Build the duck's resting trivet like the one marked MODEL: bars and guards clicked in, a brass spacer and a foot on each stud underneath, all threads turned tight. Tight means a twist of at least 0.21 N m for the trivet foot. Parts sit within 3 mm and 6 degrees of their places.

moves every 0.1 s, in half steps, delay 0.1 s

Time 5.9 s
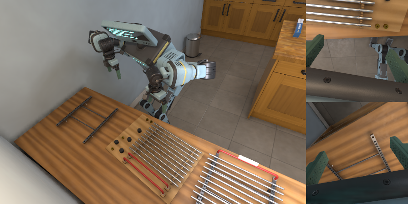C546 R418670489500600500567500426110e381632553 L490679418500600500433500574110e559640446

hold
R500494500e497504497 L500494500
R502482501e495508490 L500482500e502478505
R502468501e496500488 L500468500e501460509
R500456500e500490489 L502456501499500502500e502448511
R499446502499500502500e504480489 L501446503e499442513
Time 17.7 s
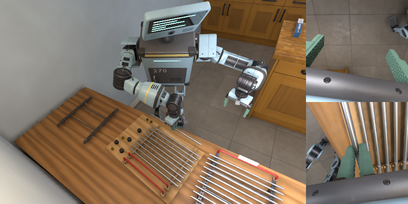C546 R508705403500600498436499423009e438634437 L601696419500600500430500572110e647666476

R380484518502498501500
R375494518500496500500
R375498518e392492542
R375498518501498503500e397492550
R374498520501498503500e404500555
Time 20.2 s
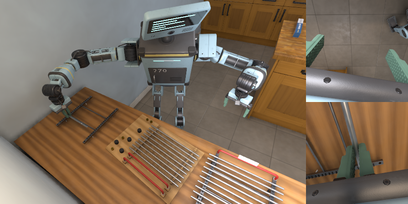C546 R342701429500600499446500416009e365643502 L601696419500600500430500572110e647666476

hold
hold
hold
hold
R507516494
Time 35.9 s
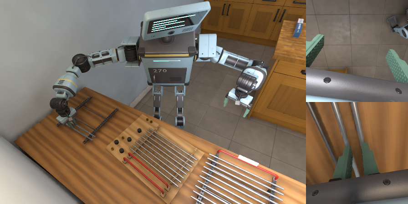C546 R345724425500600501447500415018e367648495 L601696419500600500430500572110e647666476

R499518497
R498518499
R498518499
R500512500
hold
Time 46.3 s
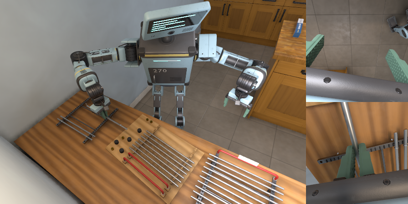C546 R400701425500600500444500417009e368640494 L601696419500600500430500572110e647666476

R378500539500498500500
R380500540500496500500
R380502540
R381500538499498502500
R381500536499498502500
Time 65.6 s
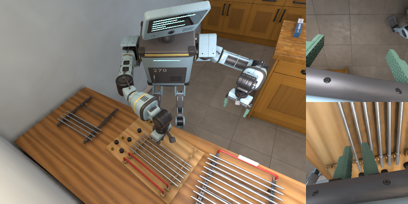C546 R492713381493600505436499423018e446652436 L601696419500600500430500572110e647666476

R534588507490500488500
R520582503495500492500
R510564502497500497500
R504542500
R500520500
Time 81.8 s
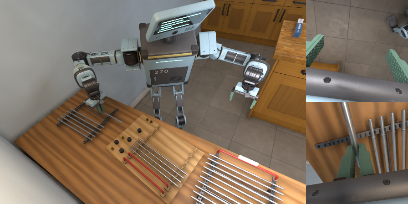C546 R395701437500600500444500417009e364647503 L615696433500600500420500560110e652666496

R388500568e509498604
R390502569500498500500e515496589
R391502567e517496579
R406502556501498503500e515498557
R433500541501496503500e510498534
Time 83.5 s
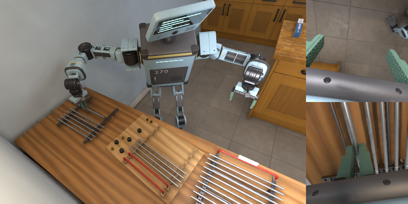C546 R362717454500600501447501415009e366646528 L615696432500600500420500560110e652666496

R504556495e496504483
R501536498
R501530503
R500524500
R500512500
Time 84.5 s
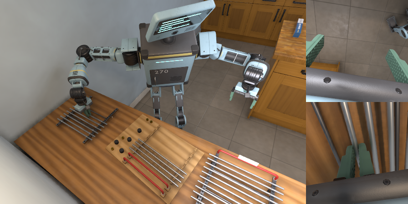C546 R363729454500600500447500415009e365647524 L615696433500600500420500560110e652666496

R500500500
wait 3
R500500500500500500510
R500500500500500500509
hold
hold
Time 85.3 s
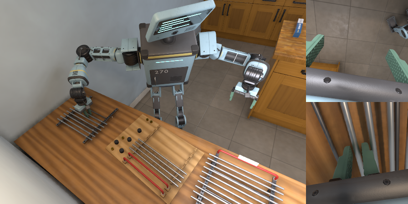C546 R363729454500600500447500415018e365647524 L615696433500600500420500560110e652666496

hold
R500484500
R501462498
R517436489
R537420476
R562434455502502501500
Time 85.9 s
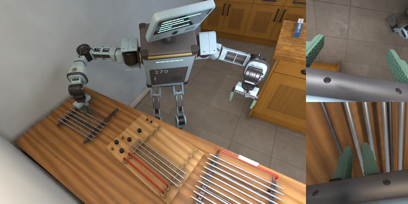C546 R366717451499600500447500415018e365645525 L615696433500600500420500560110e652666496

R584462438503504503500
R597478430503504503500
R599480431501504503500
R599480431501504503500
R597482430503504503500
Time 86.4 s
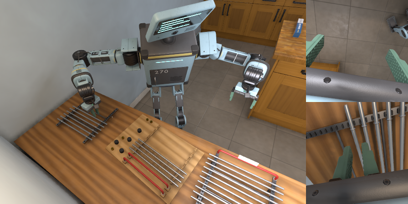C546 R389709435497600502444500417018e364647508 L615696432500600500420500560110e652666496

R600486429503504503500
R600488429501504503500e527504384
R599488431501504503500
R597488430501504503500
R599494431502504501500
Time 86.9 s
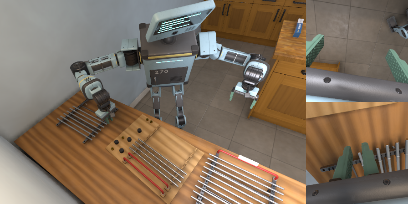C546 R419705414493600504441500419018e373649470 L615696433500600500420500560110e652666496

R600496429502504501500
R600498429501502503500
R599498431501502503500e585496406
R599500431501504503500e593494414
R600500429e598498422
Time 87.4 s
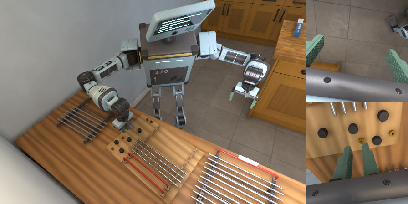C546 R446704394491599507438500421018e396649443 L615695433500600500420500560110e652666496

R600502429501502503500e606500431
R599502431501502503500
R597504432499502502500
R592506434499502502500
R574504447499502502500
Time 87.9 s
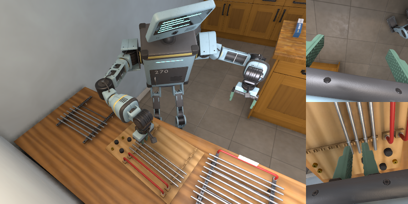C546 R471705377489599509436500423018e421650429 L615696433500600500420500560110e652666496

R550502464
R525502480500500500500
hold
hold
hold
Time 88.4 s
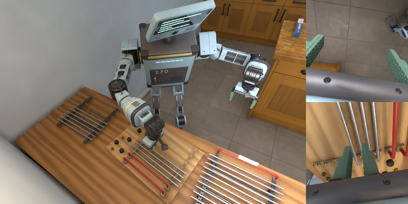C546 R480705370489599509436500423018e439650425 L615696433500600500420500560110e652666496

R508516501497500497500
R518538503494500493500
R530564505491500490500
R539582504488500487500
R533588504490500488500
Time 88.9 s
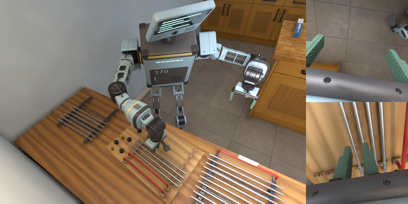C546 R485716371494600504436499423018e438654426 L615696433500600500420500560110e652666496

R520582503494500493500
R510564502497500497500
R504542501
R500520500
R500506500
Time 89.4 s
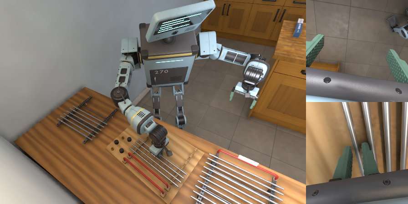C546 R489733372499600500436499423018e438665427 L615696433500600500420500560110e652666496

hold
hold
R500500500500500500482
hold
R498500499
hold
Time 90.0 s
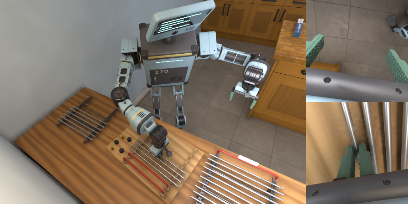C546 R489733372499600500436499423009e438665427 L615696433500600500420500560110e652666496

R498496499
R499476497
R499446497
R500410500
R494388504
R472386522
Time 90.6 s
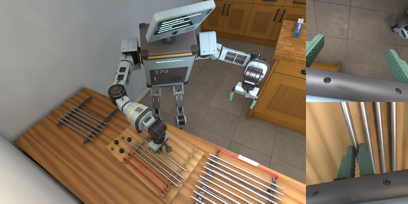C546 R489719372499600499436499423009e436659427 L615696432500600500420500560110e652666496

R446406541
R418442558500498500500
R401476573502496501500
R393494579503496499500
R393498579503496499500e384494567
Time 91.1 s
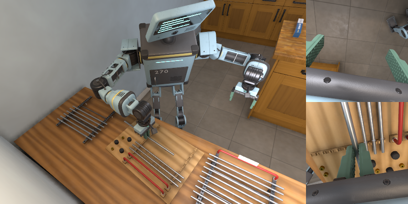C546 R467701388500600499438499422009e407650436 L615696433500600500420500560110e652666496

R393500579502496501500
R394500579502496501500
R394500579502496501500
R393500579502496501500
R393500579502496501500
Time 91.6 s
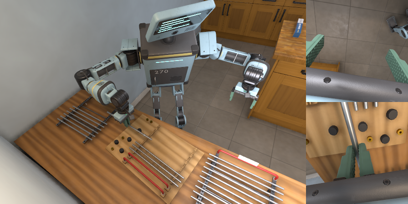C546 R441701407499600499440499420009e384649453 L615696433500600500420500560110e652666496

R393502579
R394502579500496500500
R394500579
R394500579502498501500
R394500579502496501500
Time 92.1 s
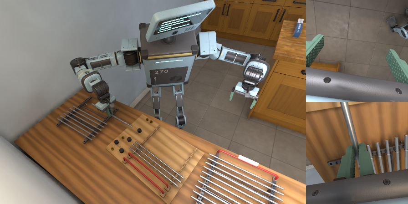C546 R409701431500600500443499418009e365648494 L615696433500600500420500560110e652666496

R393500577e489496629
R395500578502498501500e501498625
R395502578502498501500e511496616
R395502578502498501500e519494608
R396500576500498500500e524496599
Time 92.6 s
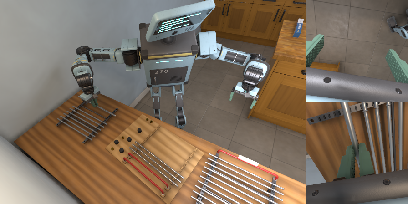C546 R383701451500600500445500416009e365647522 L615696433500600500420500560110e652666496

R402500572500496500500e525498580
R425500557
R449500538
R474500518
hold
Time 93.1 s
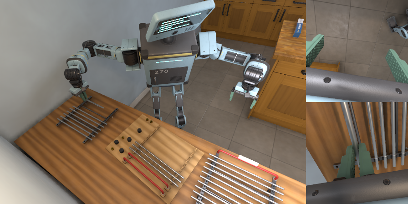C546 R362701466500600500447500415009e370646541 L615696433500600500420500560110e652666496

hold
hold
hold
R505516493
R510538485
R516566474e490508477
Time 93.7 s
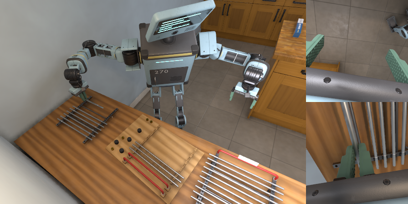C546 R362703466500600501447501415009e370646541 L615696433500600500420500560110e652666496

R520586469e486512465
R516586476e488508465
R509574486e491504473
R506556496e495504481
R503538499e496500488
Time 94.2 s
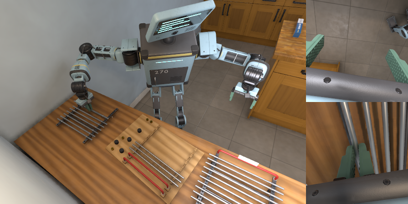C546 R366724460500600501447501415009e367647533 L615696432500600500420500560110e652666496

R499530502e498500495
R499522502e498504493
R500508500
R499502502
hold
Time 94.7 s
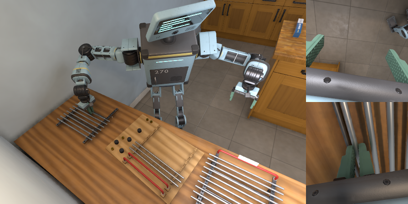C546 R367729459500600500447500415009e367648531 L615696433500600500420500560110e652666496

hold
hold
R500500500500500500500
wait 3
R500500500500500500510
R500500500500500500509
hold
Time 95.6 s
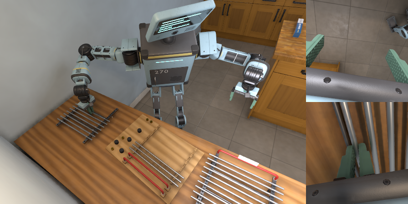C546 R367729459500600500447500415017e367648531 L615696433500600500420500560110e652666496

hold
R500492500
R500472500
R506448496
R524426481502500501500
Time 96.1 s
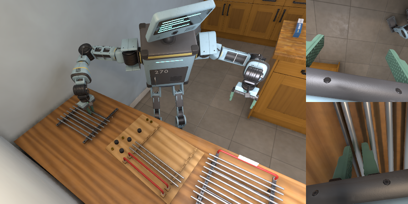C546 R367725459500600500447500415018e367647532 L615696433500600500420500560110e652666496

R546424460501502503500e492502471
R570448439501502503500e485506439
R586470426503504503500e482510407
R592482422
R591480419501504503500
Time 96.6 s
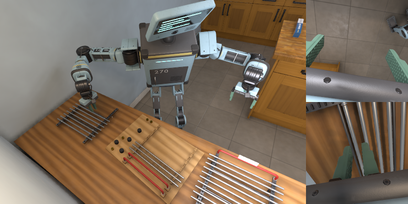C546 R381711447498600502446500416018e364648520 L615696433500600500420500560110e652666496

R592482422501504503500
R592484422504504501500
R593486420504504501500
R593488420501504503500
R592490422501504503500
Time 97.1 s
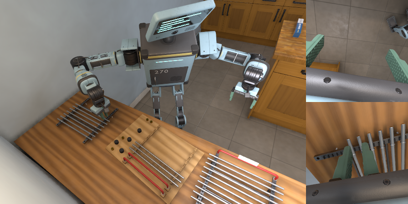C546 R409706423495600504442501418018e369648480 L615696433500600500420500560110e652666496

R592492422501504503500
R593494420501504503500e564494390
R593496420501502503500
R592498422501502503500
R594498423501504503500
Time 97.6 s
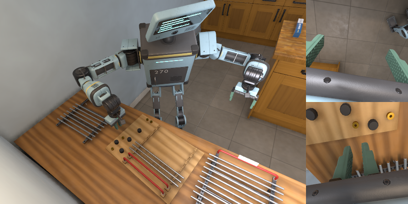C546 R432705403492600506440500420018e383648455 L615696433500600500420500560110e652666496

R593500420
R593502420499502502500
R592504422501502503500
R590504423501502503500
R586504426499502502500
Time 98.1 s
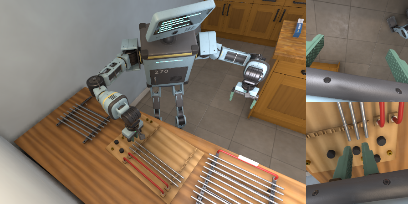C546 R457705382490599508437500422018e411649433 L615696433500600500420500560110e652666496

R577504433499502502500
R558504449499502502500
R536504467
R513502483
hold
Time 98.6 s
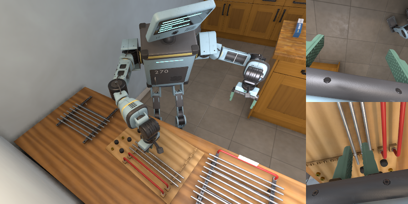C546 R476705366489599509436500424018e440649425 L615696432500600500420500560110e652666496

hold
hold
R509518499497500497500
R521538502494500493500
R532564506491500490500
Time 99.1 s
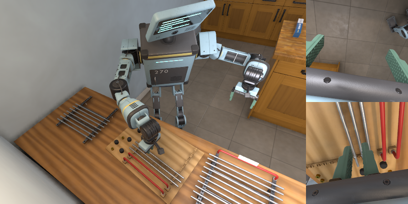C546 R477708366490599507436499423018e440651425 L615696433500600500420500560110e652666496

R538580506490500488500
R532590506492500488500
R521584502492500493500
R510564502
R504540501
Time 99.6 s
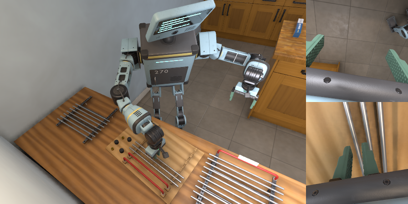C546 R485730367499600500436499423018e440663427 L615696433500600500420500560110e652666496

R500520500501500498500
hold
hold
hold
R500500500500500500482
R499500497
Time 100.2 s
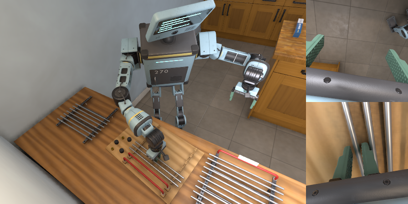C546 R485734367500600500436500423018e440664427 L615696433500600500420500560110e652666496

hold
hold
R500486500
R498462499
R498428499
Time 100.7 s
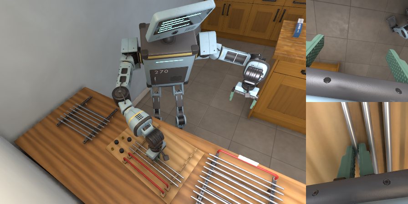C546 R485731367500600500436500423009e439662427 L615696432500600500420500560110e652666496

R499396502
R486384514
R461394534e430440509
R435424557500498500500
R414460574502496501500
